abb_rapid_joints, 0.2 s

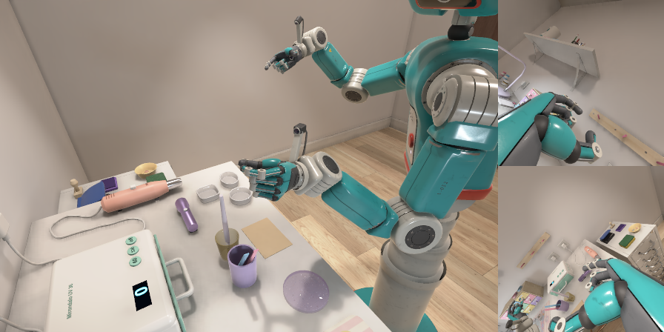R joints 56 38 -15 105 -88 67 -93, 396 -74 309, -11 99 0, 91 10 -40, 46, tips 10 -7 79, 10 69 80, 4 29 49, -7 26 44, -14 26 40. L joints 13 10 18 122 108 42 -39, 356 349 265, 90 34 28, 42 -85 -31, 15, tips 10 -12 72, 11 -47 73, 4 -29 49, -7 -27 44, -15 -25 39. Torso joints 278. Camera 235 640 459, 30 -80 -52, -95 -31 -6
T_ROB_R: MoveAbsJ [55.6,38.0,-14.6,104.9,-88.0,67.5,-92.9], vmax, fine, tool0;
T_ROB_R: g_MoveTo 46.5;
T_ROB_R: Set_thumb [10.0,-7.4,79.4];
T_ROB_R: Set_index [9.9,69.2,80.2];
T_ROB_R: Set_middle [4.2,28.9,49.3];
T_ROB_R: Set_ring [-6.6,26.4,44.0];
T_ROB_R: Set_little [-14.4,26.1,39.8];
T_ROB_L: MoveAbsJ [13.4,9.6,18.0,121.7,107.7,41.9,-39.2], vmax, fine, tool0;
T_ROB_L: g_MoveTo 15.5;
T_ROB_L: Set_thumb [10.2,-12.3,72.0];
T_ROB_L: Set_index [10.8,-46.6,72.9];
T_ROB_L: Set_middle [4.2,-28.8,49.2];
T_ROB_L: Set_ring [-6.9,-26.5,44.1];
T_ROB_L: Set_little [-14.5,-25.4,39.3];
Set_torso [278.3];

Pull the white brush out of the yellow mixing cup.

T_ROB_R: g_MoveTo 46.7;
T_ROB_R: Set_thumb [9.9,-7.5,79.3];
T_ROB_R: Set_index [10.4,69.4,80.6];
T_ROB_R: Set_middle [4.5,28.7,49.4];
T_ROB_R: Set_ring [-6.2,26.1,44.0];
T_ROB_R: Set_little [-14.3,25.8,39.8];
T_ROB_L: MoveAbsJ [8.7,12.8,19.5,115.8,100.1,33.1,-23.2], vmax, fine, tool0;
T_ROB_L: g_MoveTo 12.6;
T_ROB_L: Set_thumb [11.1,-14.9,72.0];
T_ROB_L: Set_index [10.9,-47.2,72.7];
T_ROB_L: Set_middle [4.2,-28.8,48.2];
T_ROB_L: Set_ring [-6.9,-26.6,43.6];
T_ROB_L: Set_little [-14.3,-25.4,39.1];
